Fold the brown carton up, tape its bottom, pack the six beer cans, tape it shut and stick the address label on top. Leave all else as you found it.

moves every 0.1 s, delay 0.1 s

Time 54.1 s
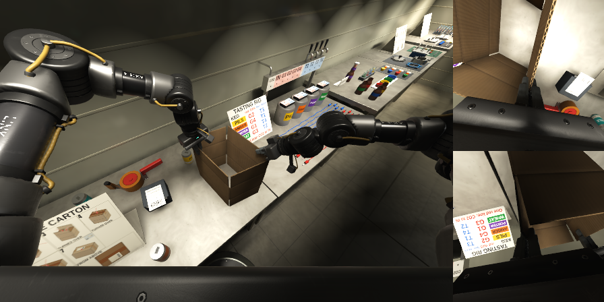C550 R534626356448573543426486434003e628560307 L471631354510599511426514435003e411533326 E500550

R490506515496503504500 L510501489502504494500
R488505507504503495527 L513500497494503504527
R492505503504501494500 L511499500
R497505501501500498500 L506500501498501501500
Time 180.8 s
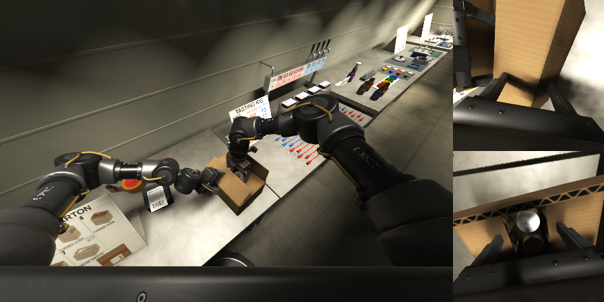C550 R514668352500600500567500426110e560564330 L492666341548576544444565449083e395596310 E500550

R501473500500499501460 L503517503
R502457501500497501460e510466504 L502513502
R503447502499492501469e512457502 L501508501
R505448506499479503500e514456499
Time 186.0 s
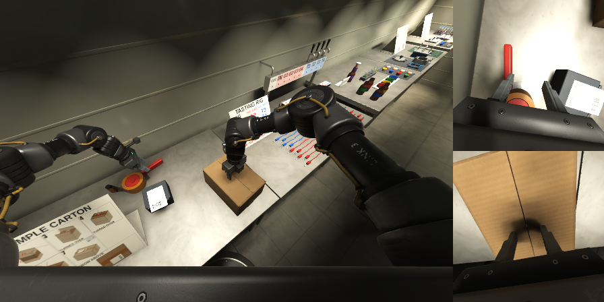C550 R510665348500600500574500568048e555559330 L391670365528595517561497421058e368577298 E500550

L483521506498493507500
L494515502499497504500
L497510501499498503500
hold
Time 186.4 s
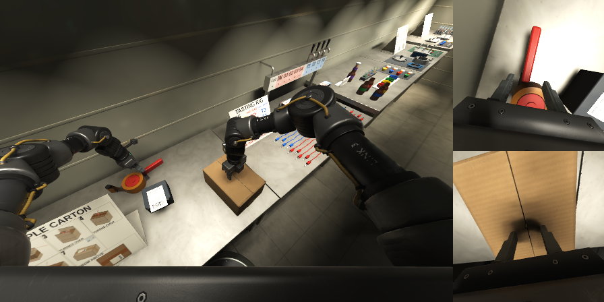C550 R510665348500600500574500568048e555559330 L381678368516598515573499431058e375581303 E500550

L500502501
hold
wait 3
L500501501
hold
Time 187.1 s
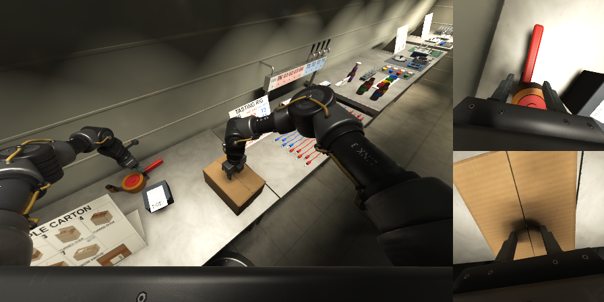C550 R510665348500600500574500568048e555559330 L381679368514598515573500432058e376581304 E500550

hold
hold
L501510502500500500492
L503520504
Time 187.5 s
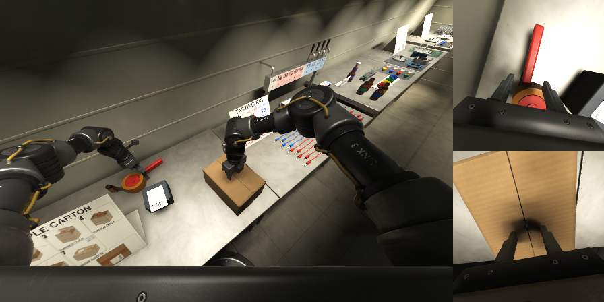C550 R510665348500600500574500568048e555559330 L381680368514598515573500432058e376581304 E500550

L505529505
L506533505500499500500
L505528505e530519510
L503520503501500500492e523516507
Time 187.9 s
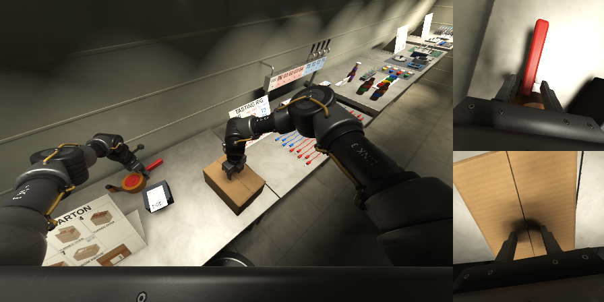C550 R510665348500600500574500568048e555559330 L383693370514598515574499432050e390591309 E500550

L501511503e517511504
L501507501500500500460e512507503
L500503502500500500460
L500501501500500500472
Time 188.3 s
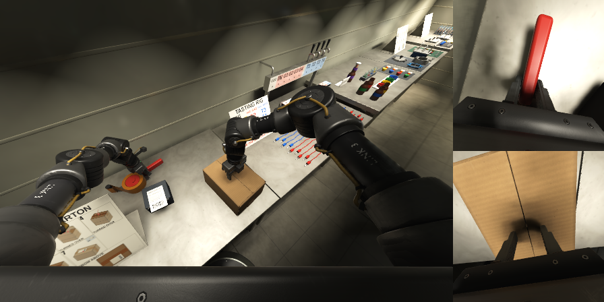C550 R510665348500600500574500568048e555559330 L383696371515598516573500432022e396595311 E500550

hold
L500499500
L500491500
L499481500500499500500
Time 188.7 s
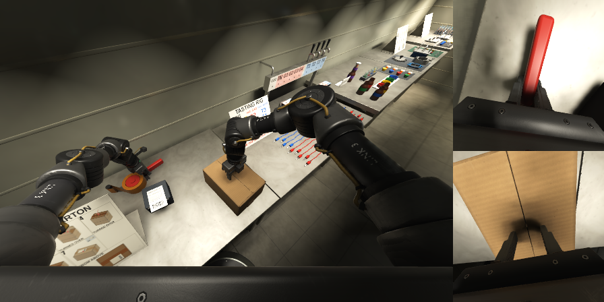C550 R510665348500600500574500568048e555559329 L384695371515598516573500432022e392593310 E500550

L499473500
L502468499499500498500
L510456499498500490500
L519446497498500482500
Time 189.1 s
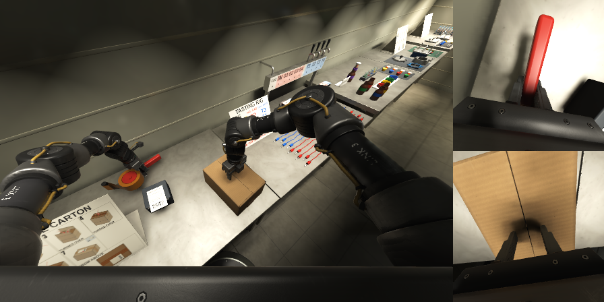C550 R510665348500600500574500568048e556559330 L384684371517597517574498433022e383586307 E500550

L528439494498500476500
L536439491498501473500
L543441488498501471500
L547444484499501471500
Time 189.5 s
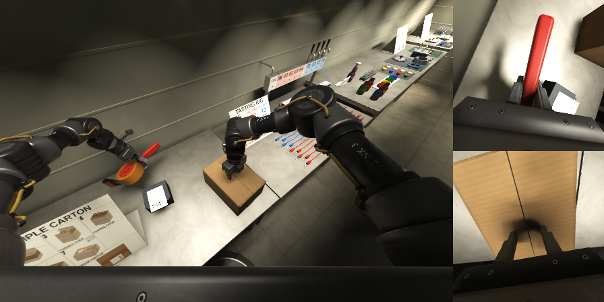C550 R510665348500600500574500568048e555559330 L397659368550585515569472433022e371577301 E500550

L549449480499501472500
L551452478500501473500e479507471
L554456475500501474500e482512469
L555458473501501475500e485517468
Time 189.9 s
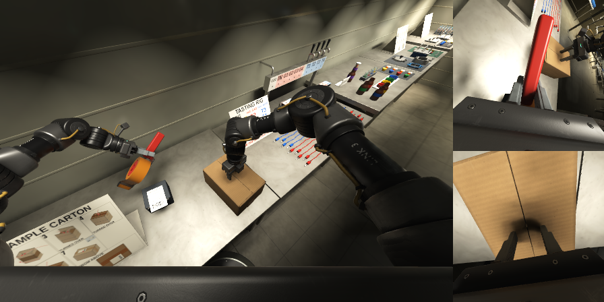C550 R510665348500600500574500568048e555559330 L421636358581556516550446432022e360579286 E500550

L554462472502500477500e488520469
L555465470503500479500e492521470
L555469468504500481500e496522474
L556472467505499483500e499523477
